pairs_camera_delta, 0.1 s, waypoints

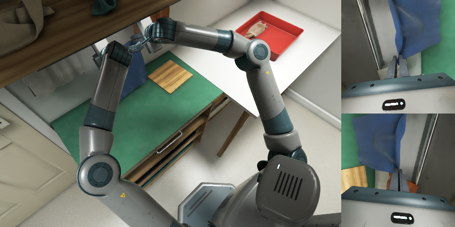R -161 -335 845, -55 -22 80, -38 -79 -48, 3. L -301 -229 780, -55 -21 81, 38 79 47, 9. Base. Camera 903, 0 -52 -85

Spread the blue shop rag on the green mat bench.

R: position x=+1 y=+0 z=+0 rotation rx=+0.8 ry=-0.1 rz=+0.1 grip=-1 | L: position x=+0 y=+0 z=-1 grip=-5 | base forward=+0 left=+1 turn_left=+0.0
